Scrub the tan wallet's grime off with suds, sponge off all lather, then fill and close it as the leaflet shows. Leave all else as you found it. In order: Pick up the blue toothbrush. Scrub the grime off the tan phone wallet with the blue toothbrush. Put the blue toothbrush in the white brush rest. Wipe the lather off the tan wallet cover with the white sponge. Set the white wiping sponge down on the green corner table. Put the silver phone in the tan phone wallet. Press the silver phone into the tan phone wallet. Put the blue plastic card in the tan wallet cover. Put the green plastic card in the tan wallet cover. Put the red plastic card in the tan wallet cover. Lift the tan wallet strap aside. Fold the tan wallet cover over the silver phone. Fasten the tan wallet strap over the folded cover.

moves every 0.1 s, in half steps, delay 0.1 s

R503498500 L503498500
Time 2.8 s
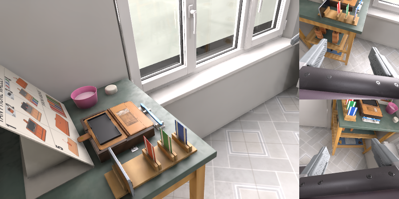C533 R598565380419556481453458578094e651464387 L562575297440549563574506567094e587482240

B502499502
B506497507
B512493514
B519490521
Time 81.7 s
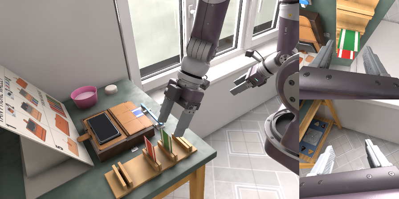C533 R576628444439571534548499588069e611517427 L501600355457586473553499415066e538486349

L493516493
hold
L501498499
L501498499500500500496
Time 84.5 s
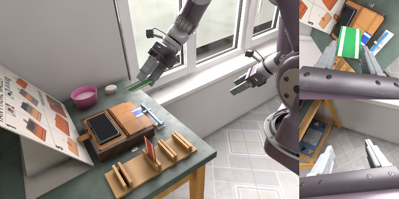C533 R576628444439571534548499588069e611517427 L483584401433566466532567567053e540501368

L485548551555442538500
L486554546555442538500
L487560542553444539500
L488562535552446538500
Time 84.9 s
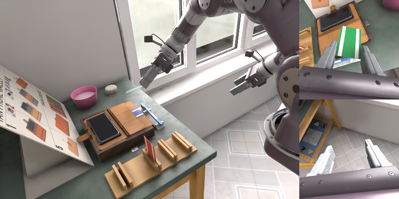C533 R576628444439571534548499588069e611517427 L480594412431561461480536591053e538519379

L492558525543456533500
L495550514533470523500
L499530504518484513500
L499510499
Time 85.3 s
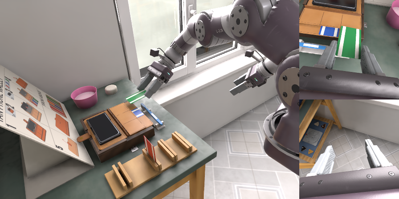C533 R576628444439571534548499588069e611517427 L478606418430557457449502586053e537540384

hold
hold
L501510499
L501520499501500501500
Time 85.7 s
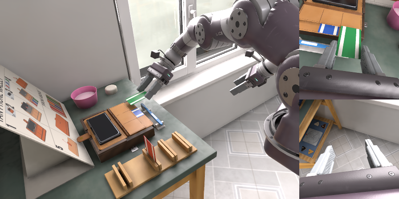C533 R576628444439571534548499588069e611517427 L478607418430557457448501586053e537542384

L500520497
L498514496
L493508493
L490504491499500501500
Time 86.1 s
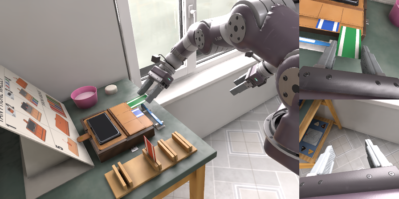C533 R576628444439571534548499588069e611517427 L478611418430557457448500586053e537545385

L487504488497500503500
L482504487498500506500
L476502484498498506500
Re499500501 L475500480498498506500e491522489
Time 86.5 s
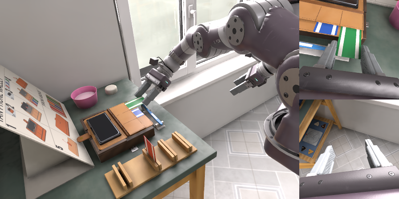C533 R576628444439571534548499588069e611517427 L475612416428554456448500586053e536547384

L482500484
L491498492499502501513
hold
L500498497
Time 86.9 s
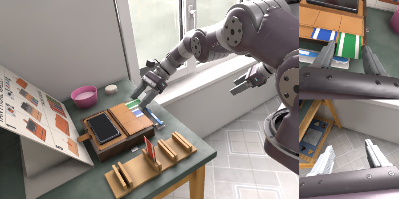C533 R576628444439571534548499588069e611517427 L471612413427552455448500585066e534549382

hold
L504498498500500503500
L523494510496500507500
L539490519491500513500
L532492518490500515500
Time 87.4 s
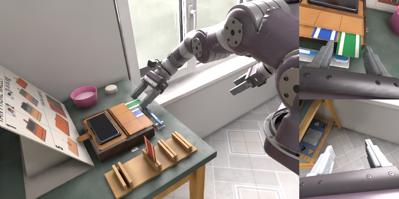C533 R576628444439571534548499588069e611517427 L473612414426549455448500585066e536551383

L517496507491500513500
L504498498495500509500
hold
hold
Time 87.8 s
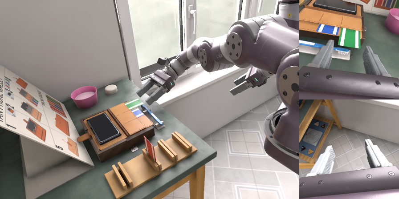C533 R576628444439571534548499588069e611517427 L478611417422539452448501585066e540559385

L503498497499502501468
hold
L500498497500500500500
hold
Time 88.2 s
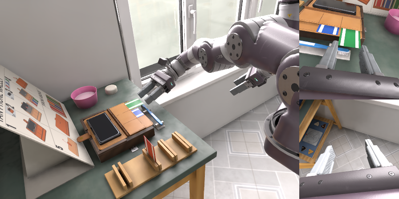C533 R576628444439571534548499588069e611517427 L478611417421538452449501586034e540559385

L498498496
L490498491
L478498483
L470498479503500497500
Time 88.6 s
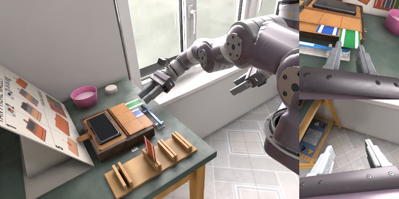C533 R576628444439571534548499588069e611517427 L477611417421539452448501586034e539559385

L469498478504500493500
L473498482506500490500
L479498484508500488500
L485496490508500488500
